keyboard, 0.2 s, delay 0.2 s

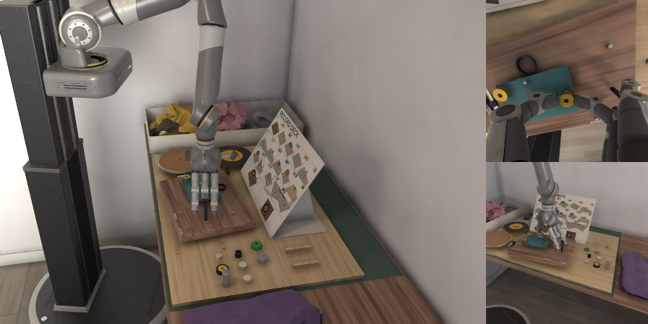R -95 864 1290, 0 100 1, 2 1 -100, 21, tips 0 -24 158, 30 105 172, 0 20 160, -30 102 174. Base. Camera 959, 2 50 87, 100 -3 0

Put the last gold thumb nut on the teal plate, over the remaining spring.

> f5 x15
